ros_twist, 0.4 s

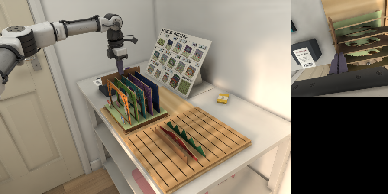R 749 395 185, 1 0 -100, 0 -100 0, 2. Base. Camera 408 -507 591, 39 77 -50, 86 -50 -9

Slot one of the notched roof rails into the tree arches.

twist: {linear: {x: 0.000, y: 0.001, z: 0.005}, angular: {x: 0.00, y: 0.00, z: 0.00}}
gripper: {position: 0.013}
cmd_vel: {linear: {x: 0.000, y: 0.000}, angular: {z: 0.000}}
